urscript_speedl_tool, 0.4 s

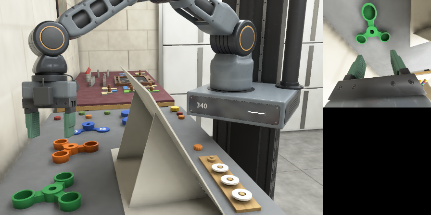R -232 200 586, 0 98 -18, 100 0 1, 63. Base. Camera 360, 0 25 97, 100 1 0

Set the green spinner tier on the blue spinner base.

speedl(in_tool([0.086, -0.036, 0.158, 0.03, 0.38, 0.22]), a=5)
rq_move(84)
set_base([0.000, 0.000, 0.000])
